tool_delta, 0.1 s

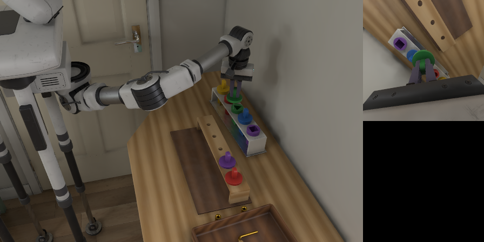R 193 726 1038, 0 100 0, -97 1 23, 11. Camera 943, -1 64 77, 100 1 0

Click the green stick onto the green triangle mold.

R472496502500500482489
